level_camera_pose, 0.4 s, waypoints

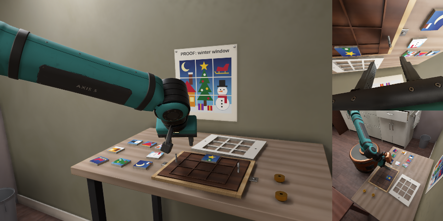R 30 249 715, 11 72 69, -99 0 15, 56. Camera 326, -1 20 98, 100 6 0
R508562429511572569401500515056

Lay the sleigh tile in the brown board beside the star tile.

R478562433478569569405500469056
